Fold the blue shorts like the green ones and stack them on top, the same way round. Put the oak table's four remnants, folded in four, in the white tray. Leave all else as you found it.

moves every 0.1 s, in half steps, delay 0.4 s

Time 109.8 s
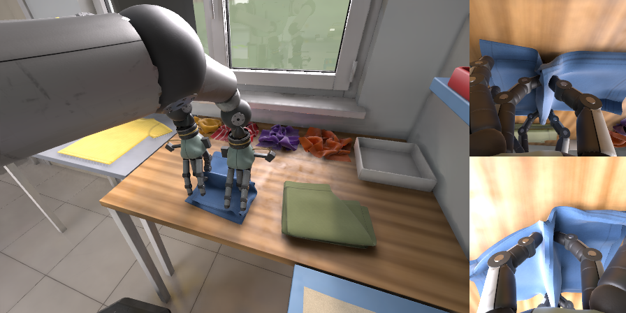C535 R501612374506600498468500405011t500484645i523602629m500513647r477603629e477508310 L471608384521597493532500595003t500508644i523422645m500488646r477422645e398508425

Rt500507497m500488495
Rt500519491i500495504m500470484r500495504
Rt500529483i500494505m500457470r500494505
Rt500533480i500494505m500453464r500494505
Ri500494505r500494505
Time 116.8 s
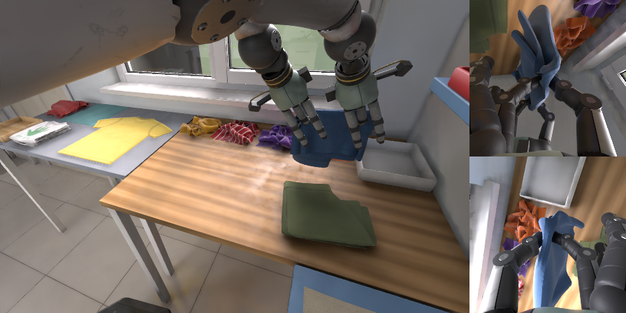C535 R573560375546581538501541409003t500488646i523577645m500509647r477577645e491489289 L542557379555576535494461592003t500508644i523422645m500488645r477422645e435488381

hold
hold
hold
hold
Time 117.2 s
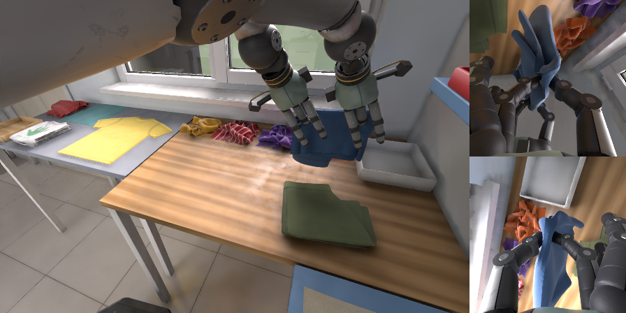C535 R573560375545581538501541409003t500488646i523577645m500509647r477577645e491489289 L542557379555576535494461592003t500508644i523422645m500488645r477422645e435488381

hold
hold
hold
R497506497 L497506500
R497516497 L496516499
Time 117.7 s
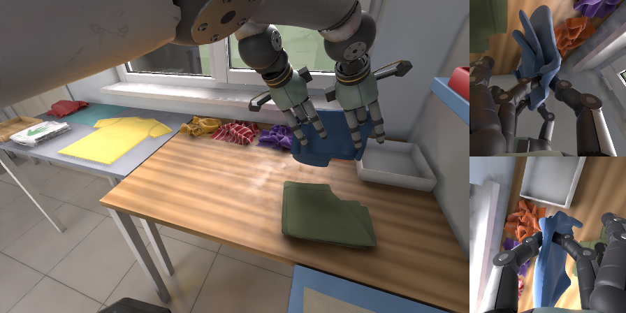C535 R573560375545581538501541409003t500488646i523577645m500509647r477577645e491489289 L542558379555576535494461592003t500508644i523422645m500488645r477422645e435488381

R496528496 L494528497501498499500
R496536496501498499500 L496534496
R496536493 L497536494
R496536490 L496536493501498499500
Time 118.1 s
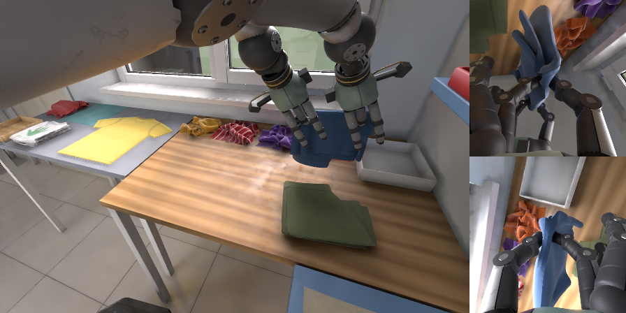C535 R573561374545581538501541409003t500488646i523577645m500509647r477577645e491489289 L542559379555576535494461592003t500508644i523422645m500488645r477422645e435488381

R496538490503500500500 L494538492
R494538489 L494538489503500500500
R494538486501498499500 L496538487e510520482
R494536486501498499500 L494536486501498499500
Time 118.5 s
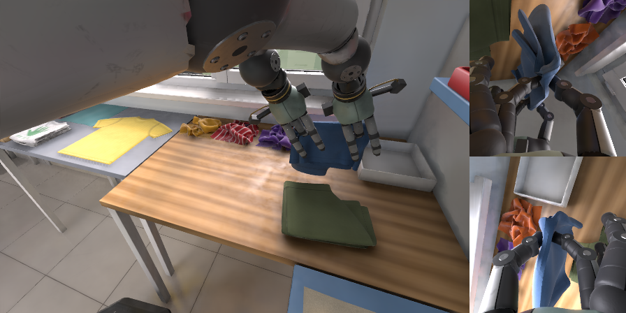C535 R573569373546580538502542409003t500488646i523577645m500509647r477577645e493492287 L542566378555575536493461592003t500508644i523422645m500488645r477422645e436492381

R494532483 L493530484
R494526480503500500500 L491528480
R491522475503498500500 L491522477503500500500
R490518470 L491518472
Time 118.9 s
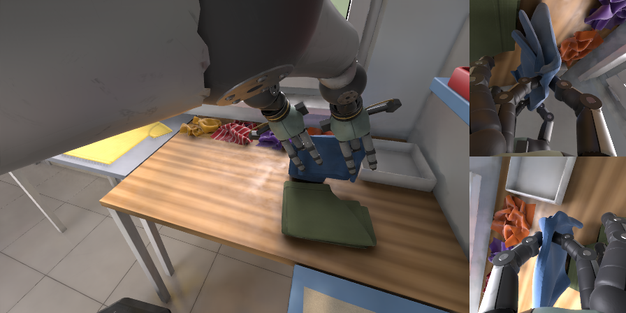C535 R572579371545580540503543410003t500488646i523577645m500509647r477577645e495497283 L541576376555574538492459591003t500508644i523422645m500488645r477422645e438497378

R490512465e514510463 L490512465501498499500
R489510463501500499500e515514456 L489510460
R490508465e513512462 L490506465
R491502475503498500500e510510470 L491502475
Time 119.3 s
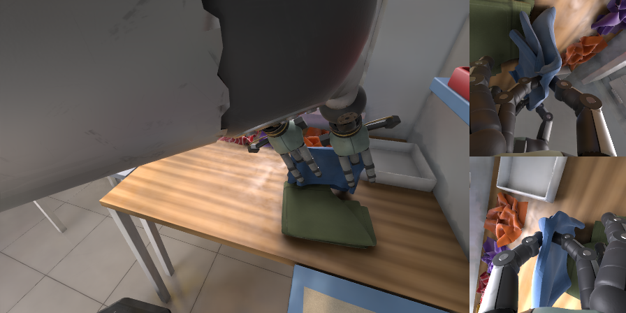C535 R571584366545579541503544410003t500488646i523577645m500509647r477577645e498498278 L540581371555574539492458590003t500508644i523422645m500488645r477422645e439500376

R494498489e504506487 L493498490
R497498497500500500500e500508503
hold
hold
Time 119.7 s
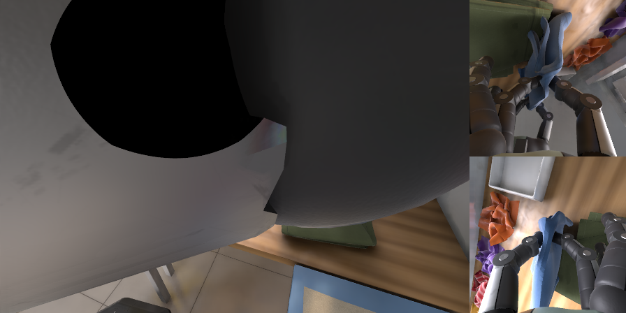C535 R570586359546579542504545411003t500488646i523577645m500509647r477577645e501499269 L539584364555574540491458590003t500508644i523422645m500488645r477422645e441502372

hold
hold
hold
hold
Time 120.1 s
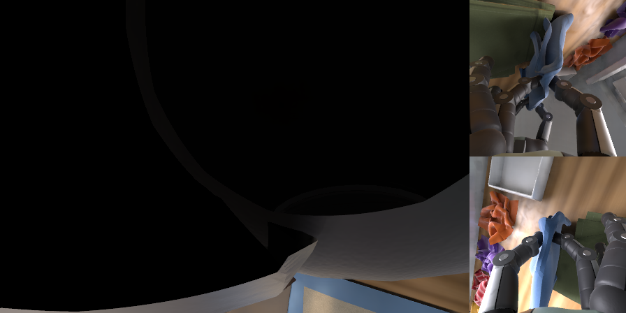C535 R569586358545579542504545411003t500488646i523577645m500509647r477577645e501499266 L538584363555574540491458590003t500508644i523422645m500488645r477422645e441502371

R500498500
hold
R497498500
hold
hold
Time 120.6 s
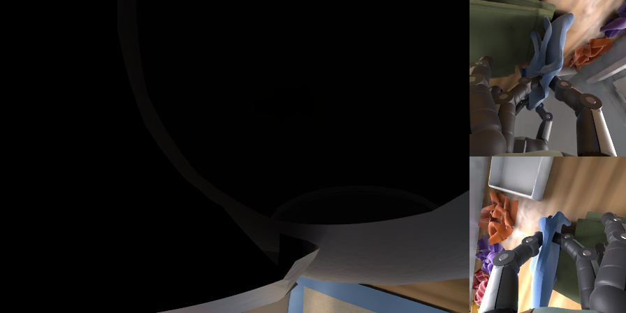C535 R569586358545579542504546411003t500488646i523577645m500509647r477577645e501499266 L539584363555574540491458590003t500508644i523422645m500488645r477422645e441502371

hold
R496500493 L497500494
R494504489 L496504487501498501500
R494508480 L493508479
R491510475501498501500 L491510475
R491512475 L490512476503500500500
